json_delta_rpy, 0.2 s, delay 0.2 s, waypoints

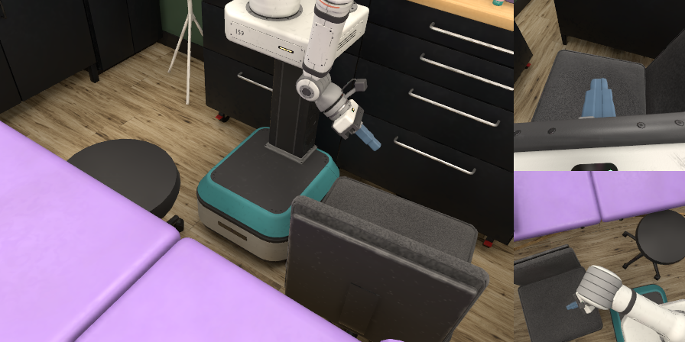R 244 439 785, -13 81 -57, 94 28 19, 0. Camera 1186 685 1562, -61 -39 -69, -57 82 4

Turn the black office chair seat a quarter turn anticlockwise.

{"arm": {"position": {"x": -35.1, "y": -17.3, "z": -96.3}, "rotation": {"roll": -7.2, "pitch": -7.9, "yaw": 8.9}}}
